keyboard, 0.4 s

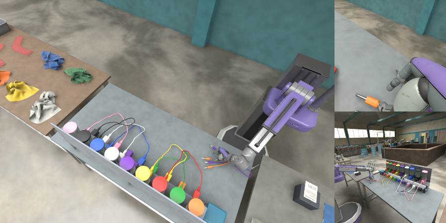R 408 1251 478, -50 86 -4, 4 7 100, 9, tips 15 27 122, 15 67 123, 7 36 87, -9 31 78, -18 32 70. Base. Camera 1309, 5 83 56, 100 -6 0

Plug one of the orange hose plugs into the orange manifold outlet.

> a21 f27 e1 j2 x9 thumb 0 6 -1 index 1 -5 0 middle 0 0 -1 little 0 0 -1
